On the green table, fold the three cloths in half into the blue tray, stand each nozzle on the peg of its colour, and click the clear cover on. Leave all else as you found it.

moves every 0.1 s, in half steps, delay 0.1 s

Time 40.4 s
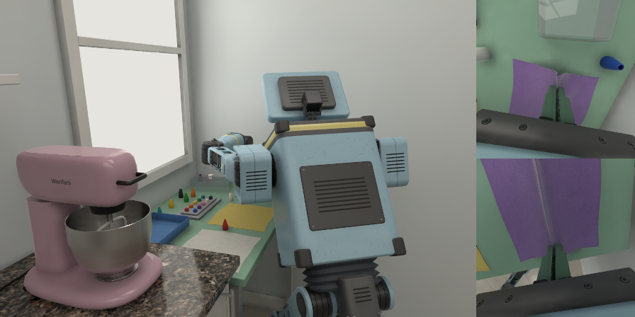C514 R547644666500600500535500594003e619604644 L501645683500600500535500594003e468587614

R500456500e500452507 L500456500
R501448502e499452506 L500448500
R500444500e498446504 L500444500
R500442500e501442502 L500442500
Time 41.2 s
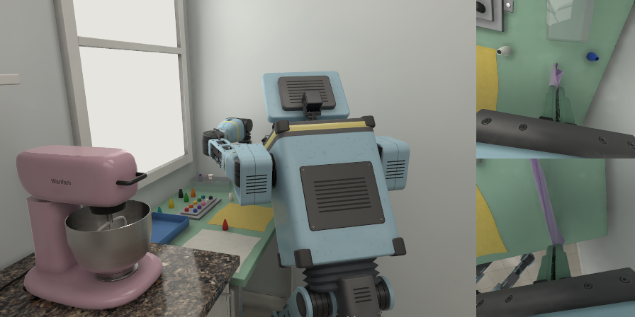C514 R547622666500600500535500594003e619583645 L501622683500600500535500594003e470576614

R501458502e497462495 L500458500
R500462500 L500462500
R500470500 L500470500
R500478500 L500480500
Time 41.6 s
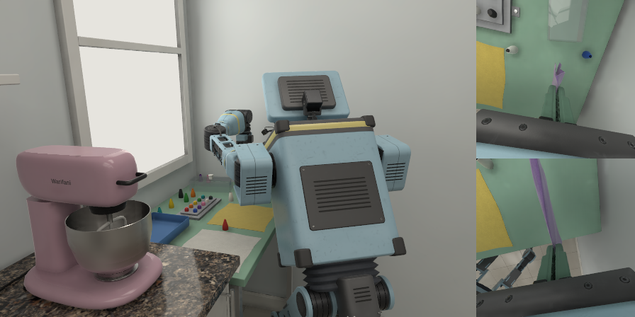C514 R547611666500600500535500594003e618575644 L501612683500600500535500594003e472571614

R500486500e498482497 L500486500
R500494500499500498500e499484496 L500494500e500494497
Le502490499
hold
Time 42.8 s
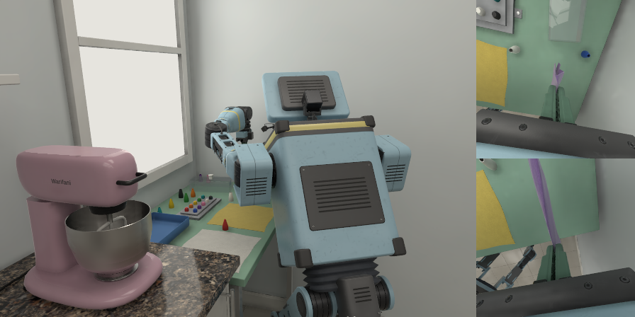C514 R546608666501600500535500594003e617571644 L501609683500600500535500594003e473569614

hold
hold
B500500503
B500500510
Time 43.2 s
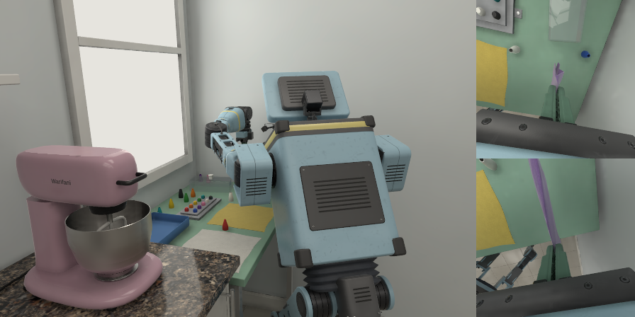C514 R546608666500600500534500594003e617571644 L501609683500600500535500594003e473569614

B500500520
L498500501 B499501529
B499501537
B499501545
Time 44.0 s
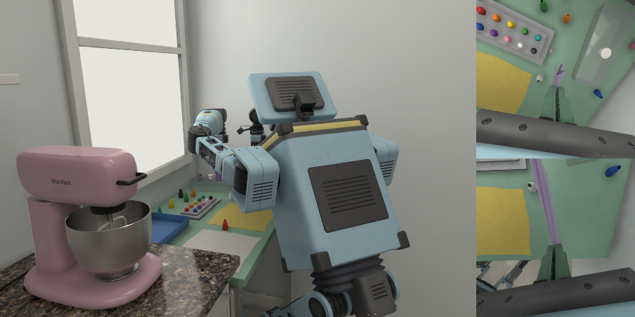C514 R515608657501600500511500599003e592571651 L467609662500600500511500599003e457569591

B499501574
B499501577
B498502579
B499502581
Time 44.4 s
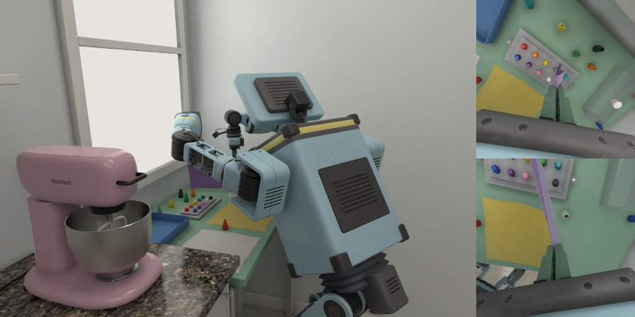C514 R488608640501600500488500599003e565571652 L440609634500600500488500599003e447569563

B499501580
B499501578
B499501576
B499501573
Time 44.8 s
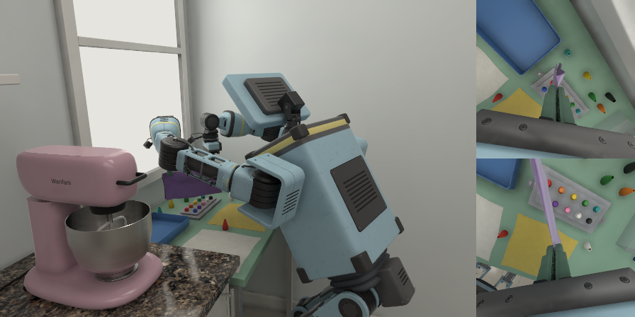C514 R464608616501600500464500593003e536571646 L419609599500600500465500594003e443569532

B499502568
B499502562
B499501556
B499500549
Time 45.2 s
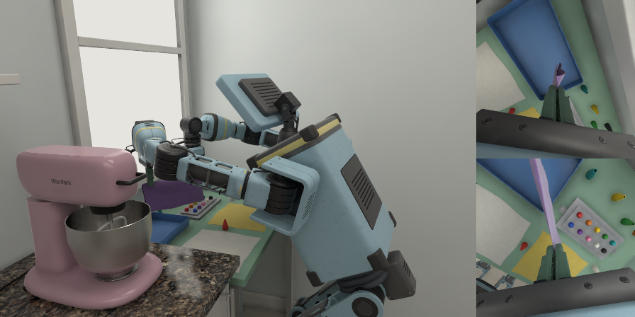C514 R449608592501600500446500584003e512571636 L408609566500600500446500584003e446569504

B499501541
B500501532
B500500524
B500500515
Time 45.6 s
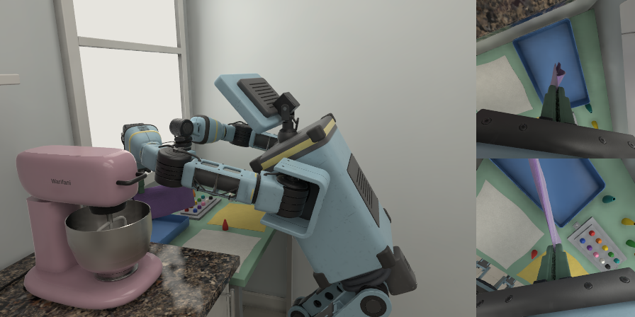C514 R443608577501600500437500577003e499571627 L406609546500600500437500578003e450569488

B500500506
hold
hold
hold
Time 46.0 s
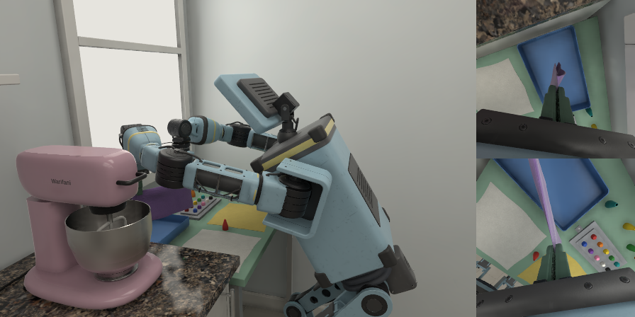C514 R442608575501600500435500576003e497571625 L405609544500600500435500576003e452569485

hold
hold
hold
hold
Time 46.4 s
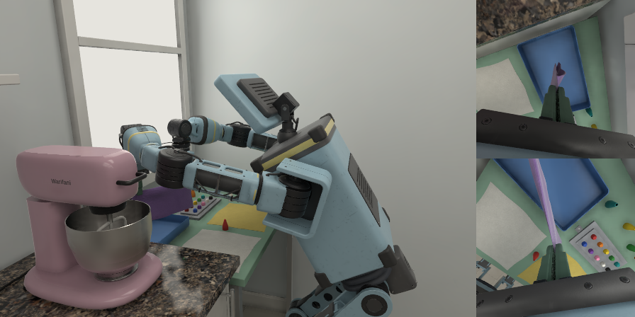C514 R442608575501600500435500576003e497571625 L405609544500600500435500576003e452569485

hold
hold
hold
hold
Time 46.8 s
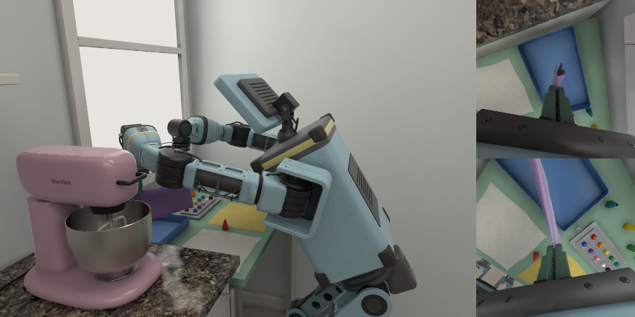C514 R442608575501600500435500576003e497571625 L405609544500600500435500576003e452569485

hold
hold
hold
hold
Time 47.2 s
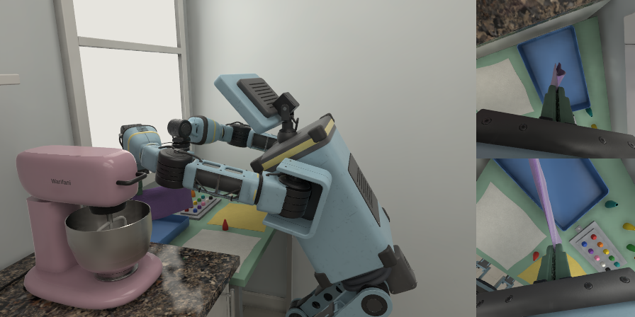C514 R442608575501600500435500576003e497571625 L405609544500600500435500576003e452569485

hold
hold
hold
hold
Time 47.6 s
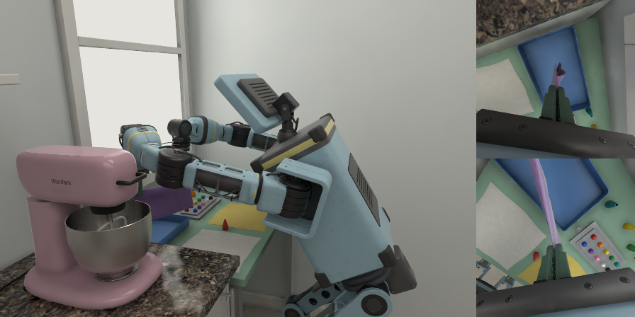C514 R442608575501600500435500576003e497571625 L405609544500600500435500576003e452569485

hold
hold
B500496504
B501491510
B502485517
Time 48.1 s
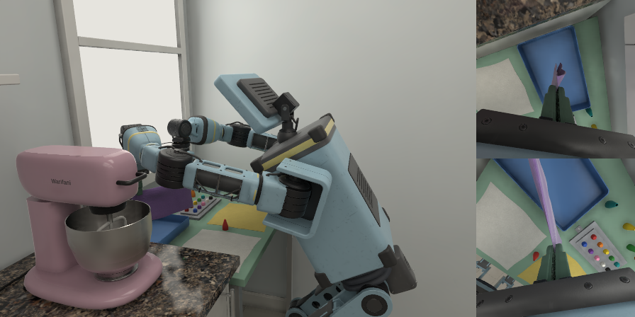C514 R442608574501600500435500576003e497571626 L405609543500600500435500576003e452569485

B502479523
B503474528
B504471532
B504468535
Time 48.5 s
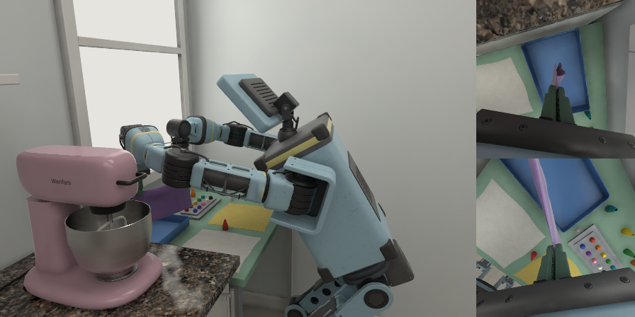C514 R441608574501600500430500571003e492571629 L407609541500600500430500572003e457569486

B504466538
B504465539
B504466538
B504468536
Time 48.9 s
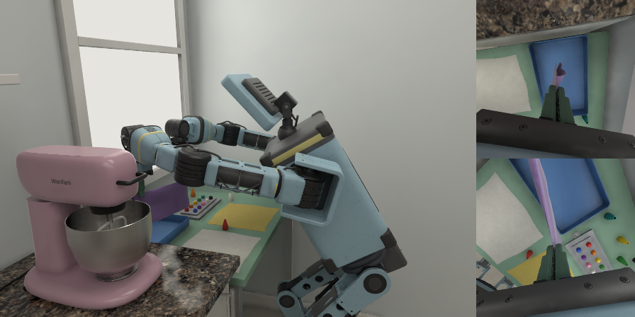C514 R440608574501600500422500563003e484571634 L409609537500600500422500563003e466569488

B504470533
B503473529
B502478525
B502483519
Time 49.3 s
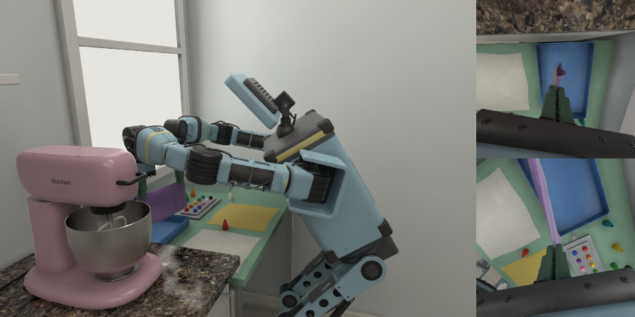C514 R438608574501600500416500555003e476571638 L412609534500600500416500555003e473569490

B501489513
B501495506
hold
hold
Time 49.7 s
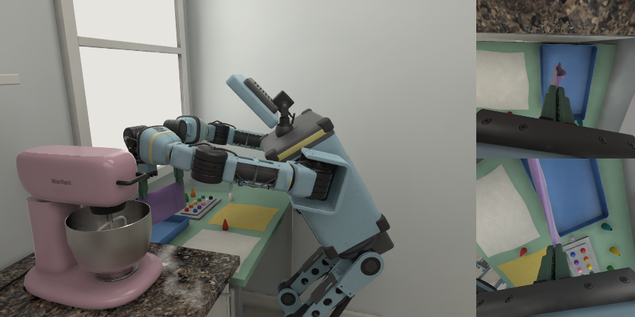C514 R438608574500600500414500551003e473571639 L413609533500600500414500551003e476569492

hold
hold
hold
hold
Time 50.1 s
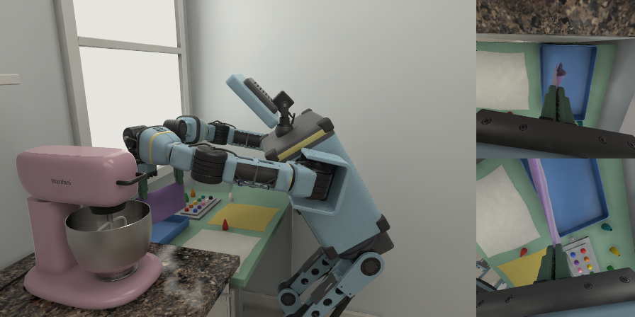C514 R438608574500600500414500551003e473571639 L413609532500600500414500551003e476569492

hold
hold
hold
hold
hold
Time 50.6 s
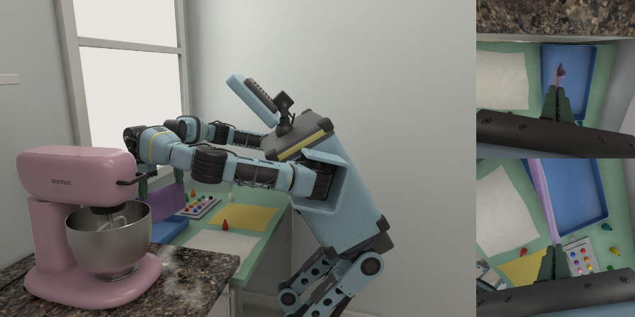C514 R438608574500600500414500551003e473571639 L413609532500600500414500551003e476569492

hold
hold
R494502502501498502500 L496502501501498502500
R485504503503498505500 L490504503503498505500
R477506506503496508500 L482506503503496508500
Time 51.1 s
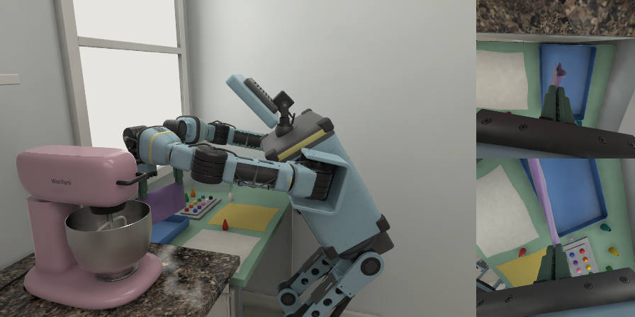C514 R437608574499600501414499551003e473571639 L412609533499600501414499551003e476569492

R473506507504494509500 L478506503504496509500
R463508510507494513500 L473508507507494513500
R454510511507494517500 L466510507507492517500
R446512514508492519500 L459514507508492519500
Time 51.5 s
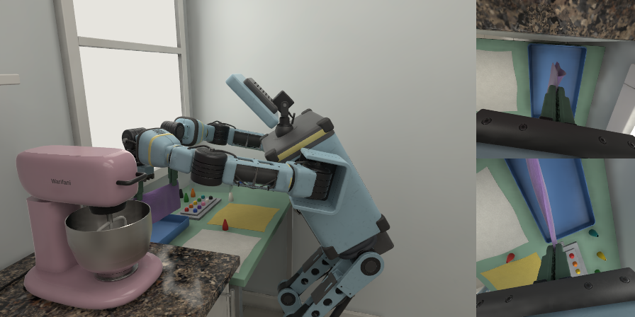C514 R429610576491599505412490547003e473571638 L407610534491599504412490547003e476570491

R440514516510490520500 L455514510510490520500
R437516515509490523500 L455514510511490522500
R439514514508490521500 L454512508511490522500
R448512513508490519500e500500497 L459510507508492519500
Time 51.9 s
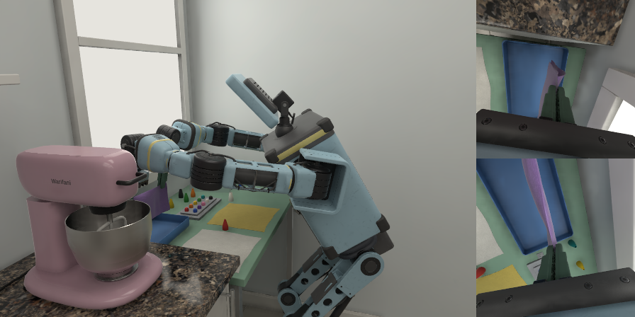C514 R416613579475596510412473539003e473572636 L397614535475596510412473539003e475573490

R454508511507492517500e502498499 L466508507507492517500
R463506510506492515500e500500500 L472508505508494514500
R469508508505494511500e499502496 L478508503505494511500
R476502505503496508500 L482502503503496508500
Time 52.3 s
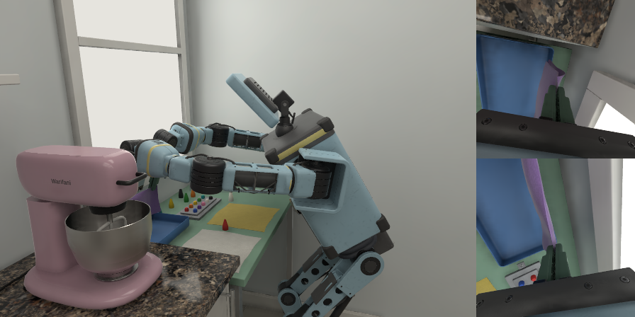C514 R407615582463592514414461532003e473573636 L390616537464592514414461532003e475576490

R487502502502498506500 L490502503502498506500
R494502502 L496502501
hold
R500500500
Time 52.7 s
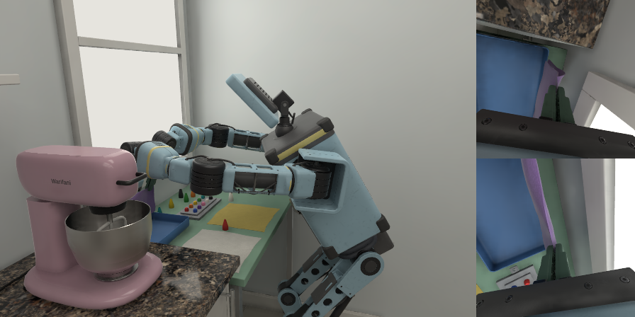C514 R404616582460591514415458530003e473573635 L388616537460591514415458530003e475577490

hold
hold
hold
hold
